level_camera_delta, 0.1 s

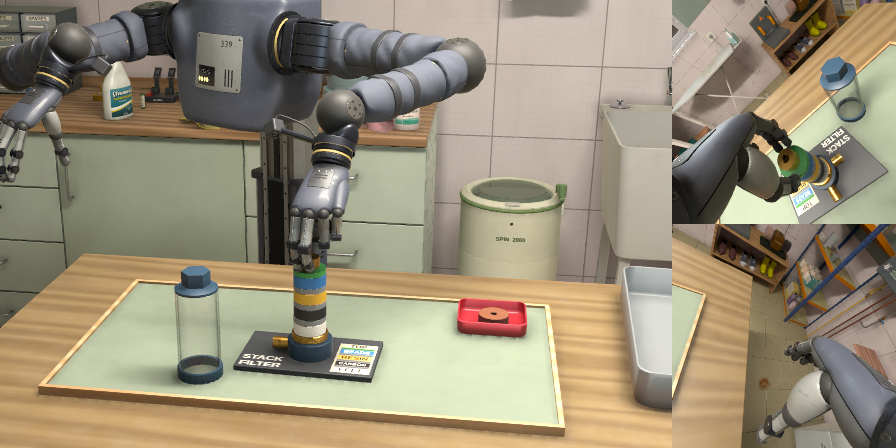R -509 452 1605, 0 100 0, -58 0 -81, 96, tips 15 -12 123, 21 106 124, 4 106 125, -13 107 122, -28 104 102. L -37 517 1350, 0 100 0, 30 0 96, 39, tips 15 -20 125, 24 -74 126, 6 -73 125, -10 -41 66, -22 -39 59. Base. Camera 693, 0 33 95, 100 0 0

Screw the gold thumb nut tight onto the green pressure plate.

R500500500 L500500499500455500501t500501500i500500500m500499500r500501500l500500500 B500500500
